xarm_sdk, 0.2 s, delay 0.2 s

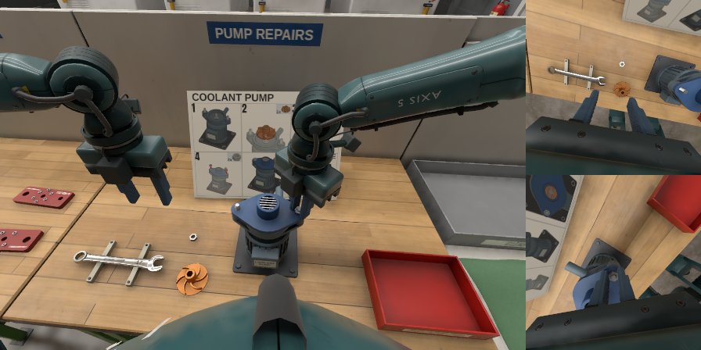R 388 -55 167, 0 0 -100, -73 -68 1, 16. L 366 222 213, -1 0 -100, -3 -100 0, 51. Base. Head 3 45. Camera 111 4 530, 71 4 -70, 5 -100 0
right.set_servo_cartesian([387.8, -55.1, 167.1, 179.7, 0.0, -47.2])
right.set_gripper_position(125)
left.set_servo_cartesian([365.5, 221.5, 213.1, 179.9, 0.4, -1.8])
left.set_gripper_position(395)
base.move(0.0, 0.0, 0.0)
head.move(2.9, 44.7)

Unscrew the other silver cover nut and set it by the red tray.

right.set_servo_cartesian([387.2, -55.2, 167.2, 179.7, 0.6, 6.9])
right.set_gripper_position(0)
left.set_servo_cartesian([365.0, 221.6, 213.1, 179.9, 0.5, -1.8])
head.move(2.8, 44.6)
